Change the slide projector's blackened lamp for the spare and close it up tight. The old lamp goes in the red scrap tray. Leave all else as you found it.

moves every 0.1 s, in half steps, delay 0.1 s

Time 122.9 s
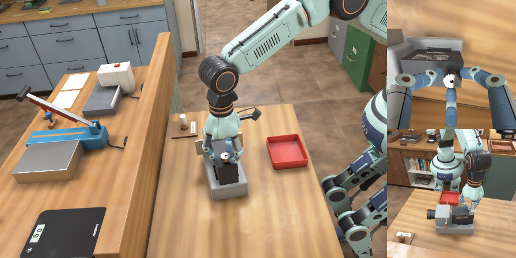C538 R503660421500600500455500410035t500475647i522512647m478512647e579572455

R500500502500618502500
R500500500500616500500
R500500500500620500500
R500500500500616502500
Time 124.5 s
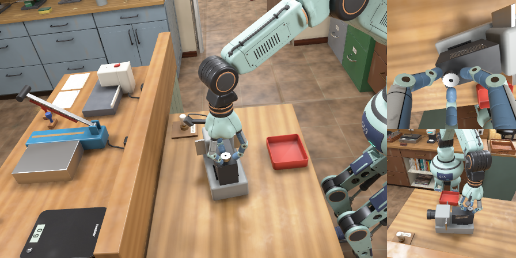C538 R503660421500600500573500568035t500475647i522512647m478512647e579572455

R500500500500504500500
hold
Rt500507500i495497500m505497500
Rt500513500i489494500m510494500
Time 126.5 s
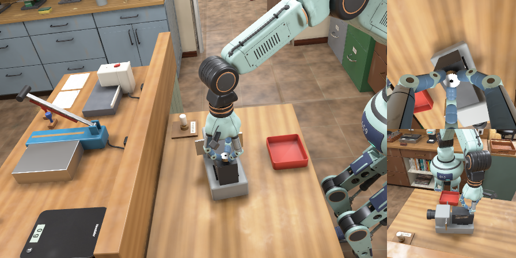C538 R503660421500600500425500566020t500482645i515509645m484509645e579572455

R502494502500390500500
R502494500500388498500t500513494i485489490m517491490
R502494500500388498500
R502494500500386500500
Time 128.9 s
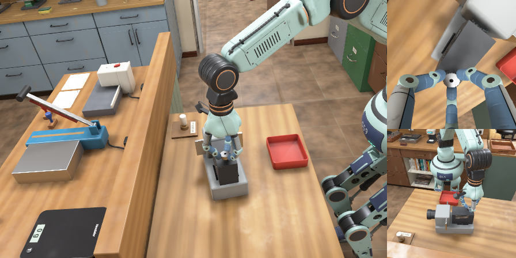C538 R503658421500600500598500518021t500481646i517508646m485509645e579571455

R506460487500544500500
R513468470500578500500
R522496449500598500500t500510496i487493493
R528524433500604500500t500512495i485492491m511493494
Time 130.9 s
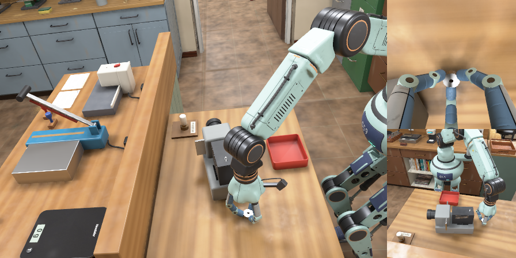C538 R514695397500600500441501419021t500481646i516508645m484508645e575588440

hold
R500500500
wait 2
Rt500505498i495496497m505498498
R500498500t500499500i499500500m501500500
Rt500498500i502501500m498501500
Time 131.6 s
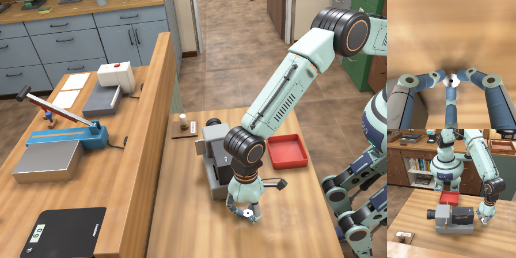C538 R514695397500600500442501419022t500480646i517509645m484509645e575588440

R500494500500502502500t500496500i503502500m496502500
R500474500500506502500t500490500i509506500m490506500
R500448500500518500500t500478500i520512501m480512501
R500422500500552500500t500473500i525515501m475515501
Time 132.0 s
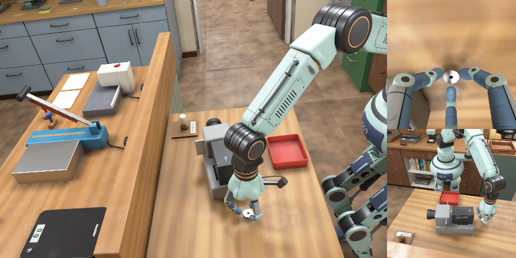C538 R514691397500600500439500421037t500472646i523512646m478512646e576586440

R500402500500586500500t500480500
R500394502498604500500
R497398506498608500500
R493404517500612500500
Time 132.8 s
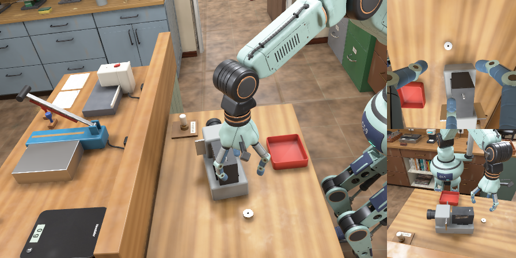C538 R510653407500600500421500561088t500448646i545526647m455526646e583570450

R464490588500608500500
R471508574500598500500
R480518552500578500500
R490516527500546500500
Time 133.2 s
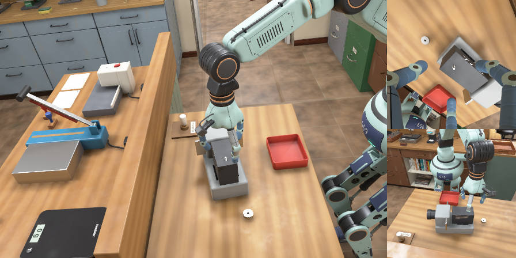C538 R503653423500600500481500598088t500448646i545526647m455526646e580570456

hold
hold
R500500498502500500500
hold
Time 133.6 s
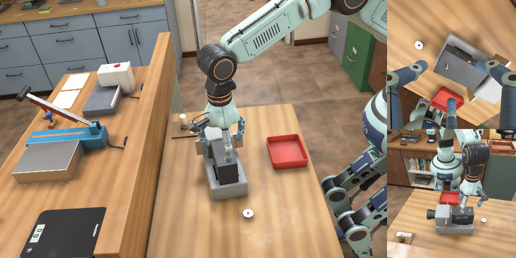C538 R503654424500600500487500599088t500448646i545526647m455526646e580570457

hold
R500518500
R498536500
R498548500
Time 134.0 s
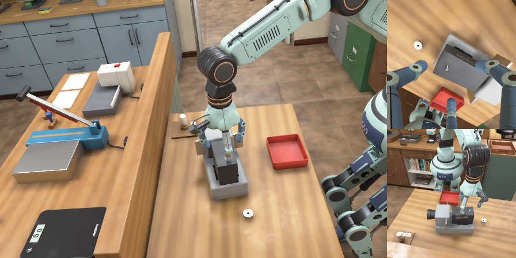C538 R502658424500600500487500599088t500448646i545526647m455526646e579571456

R500552500
R500548500
R500540500
R500524500
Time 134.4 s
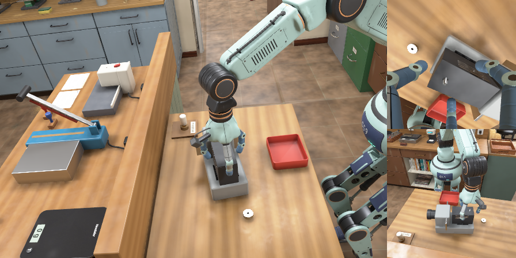C538 R502667423500600500487500599088t500448646i545526647m455526646e577574456

hold
hold
hold
Rt500512500i489494500m511494500
hold
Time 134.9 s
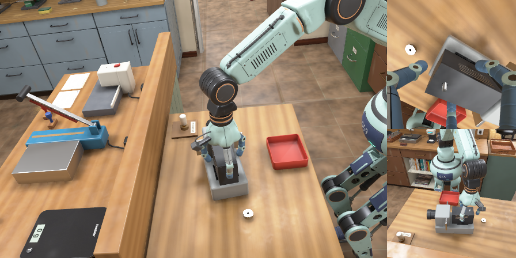C538 R502669423500600500487500599087t500449646i545525647m455526646e577575455

Rt500512500i489494500m510494500
Rt500512500i489494500m510494500
Rt500512500i496498500m510494500
Rt500501499i497498499m503499499
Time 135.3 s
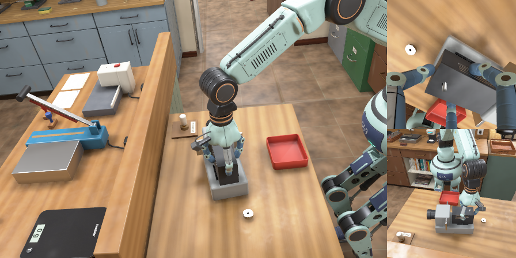C538 R502669423500600500487500599062t500462647i534520647m466520647e577575455

Rt500502498i491496497m508497497
Rt500506497i486493496m512495496
R500490500
R500472500i487495497
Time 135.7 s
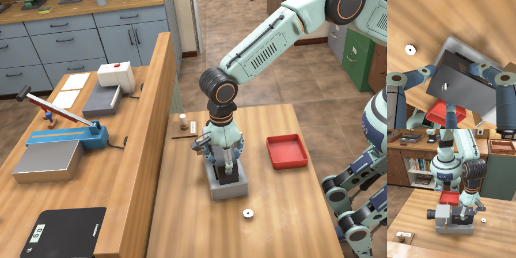C538 R502669423500600500487500599059t500464646i534519647m467518646e577575455

R500444500
R500418500m512496497
R502398500
R506394499
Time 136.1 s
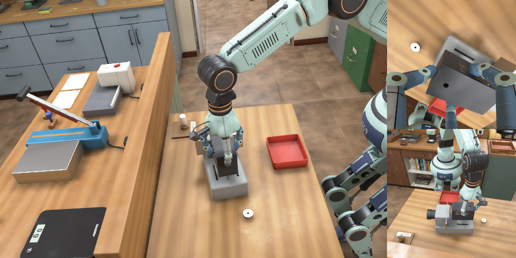C538 R502655423500600500487500599059t500464646i534519647m467518646e580570457

R524424491
R552480479500500500500
R571526472
R575556469
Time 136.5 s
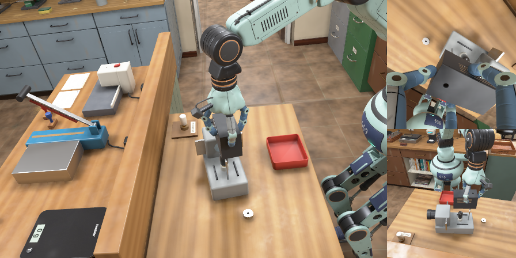C538 R508643422500600500487500599059t500465646i534519647m467518646e585563457

R573570471m513497497
R573572473
R571572472
R571576472t500505499i486496497
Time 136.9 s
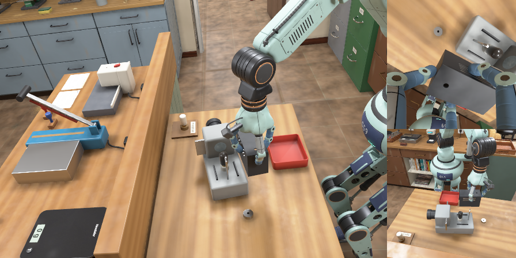C538 R526659415500600500487500599059t500465646i534519647m467519646e593557455

R558582476
R539588484
R522582491
R509562497498500500500
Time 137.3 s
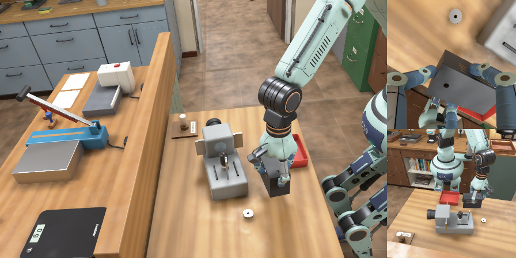C538 R537677411500600501487499599059t500465646i534519647m467519646e591561450

R504538501
R502516502
Rm513497497
hold
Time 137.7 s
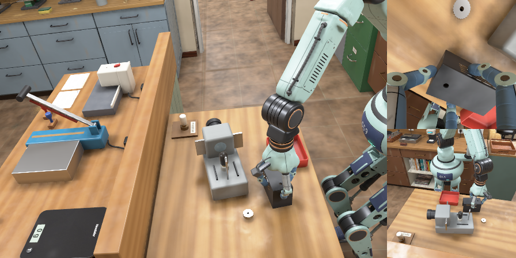C538 R538684411500600500487500599059t500465646i534519647m467519646e589563449

hold
R500500500t500502500i493498499m507499499
Rt500499500i499500500m500499500
Rt500498500i502501500m498501500
R498496500t500496500i503502500m497502500
R498474500t500491500i506504500m494504500
R498448500m494505500
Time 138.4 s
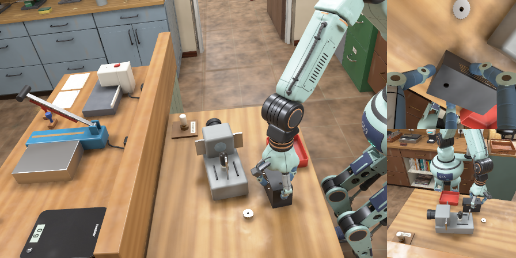C538 R538683411500600500487500599065t500461646i536520647m464520646e590563449

R495422503500498500500i503502500m497503500
R486410510500494500500m499501500
R460418526500486500500
R433432540502478500500
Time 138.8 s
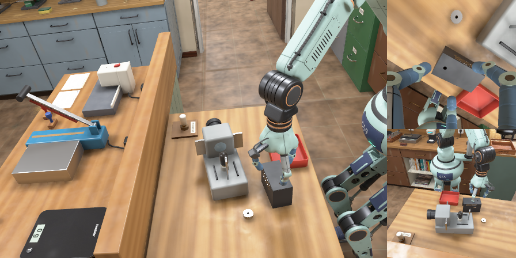C538 R534664413500600499482500598076t500455646i540523647m460523646e595556455

R418456550502472498500
R411474555500470498500
R406482559500468500500
R410488557500468502500
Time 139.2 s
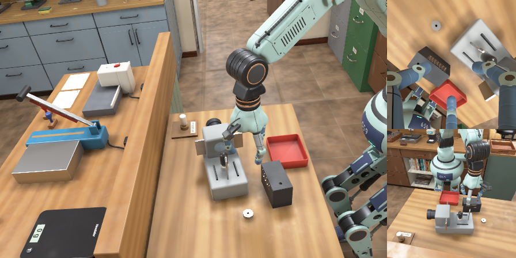C538 R515657424500600500461501592076t500455646i540523647m460523646e587561459

R422490549502472500500
R440492537502480500500
R467496519500490502500
R489500506500496502500
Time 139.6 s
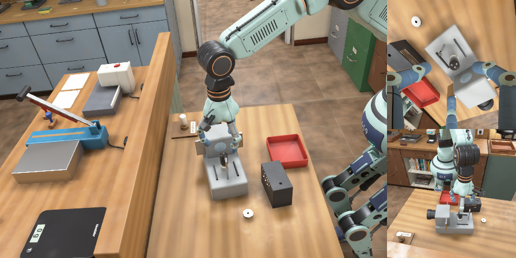C538 R502655432501600500447500585076t500455646i540523647m460523646e580568460

hold
hold
hold
hold
R500504500t500511501i490494500m510494500
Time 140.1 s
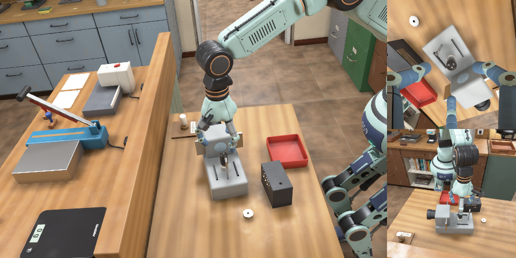C538 R501655432500600500447500585076t500455646i540523647m460523646e580569461

R500510500
R500514500t500512500i489494500m510494500
R500514500t500511500i489494500m510494500
R500514500t500506500i495497500m509495500
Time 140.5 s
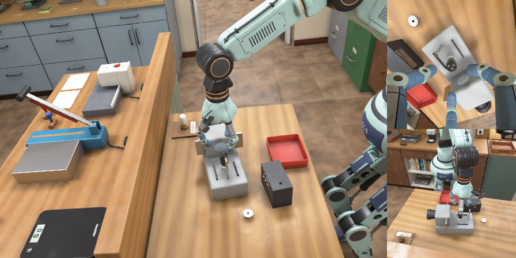C538 R501658432500600500447500585052t500467647i530517647m470517647e579569460

R500516500t500505500i495497500m504497500
R500520500i498499499
R500522500t500505498i493496498m505497498
R500528500t500501500i499500500m501500500
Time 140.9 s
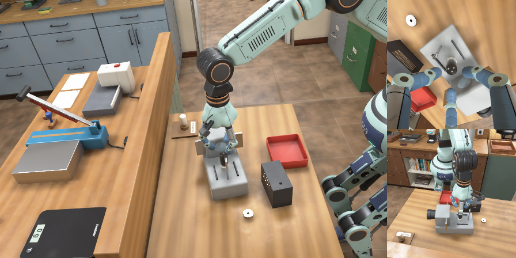C538 R501661432500600500447500585039t500473647i524514647m476514647e579570460

R500532500t500503499i496498499m504498499
R500530500t500499501i501501501m499501501
R500528500
R500522500
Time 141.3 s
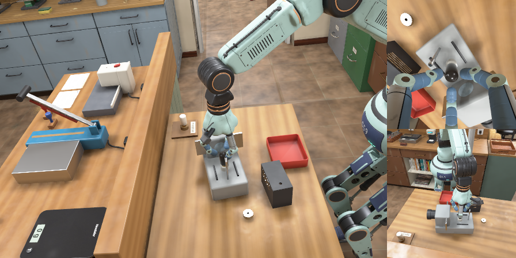C538 R501668432500600500447500585034t500475646i521512646m478512646e577573460

R500514500t500499500
R500508500
hold
hold
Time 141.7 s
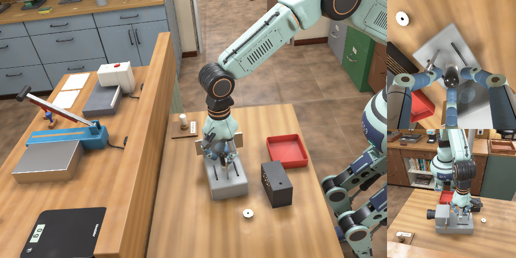C538 R501671432500600500447500585036t500474647i522513647m477513647e576574459

hold
Rt500505500i495497500m504497500
hold
Rt500505500m505497500
Rt500505500i495497500m505498500
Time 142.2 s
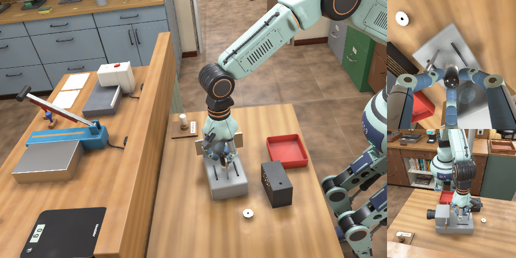C538 R501671432500600500447500585028t500478647i518511647m480511647e576574459

Rt500505500i495497500m505498500
Rt500505500i495497500m505497500
Rt500501499i498499499m502499499
Rt500510495i487492492m512493493
Rt500518490i477486484m522487485
